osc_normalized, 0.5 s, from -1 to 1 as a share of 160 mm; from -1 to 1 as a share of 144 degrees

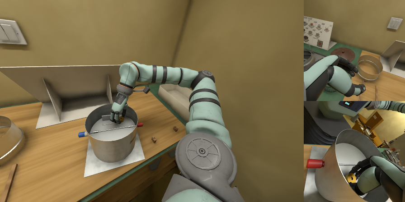R 405 -270 119, 1 -8 -100, -19 98 -8, 16, tips 11 25 104, 19 55 105, 3 53 104. L 460 229 283, 10 -74 -66, -93 -30 20, 31, tips 13 -17 104, 18 -61 105, 4 -61 105. Base. Head -53 30. Camera 156 -73 463, 41 -70 -59, -79 -60 17

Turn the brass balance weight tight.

[0.002, 0.005, 0.006, 0.001, -0.001, -0.188, 0.50, -0.026, -0.150, 0.054, 0.016, 0.111, 0.033, -0.004, 0.052, 0.017, -0.002, 0.000, 0.000, 0.000, 0.000, 0.000, 0.22, 0.000, 0.000, 0.000, 0.000, 0.000, 0.000, 0.000, 0.000, 0.000, 0.000, 0.000, 0.000, 0.000, 0.000]
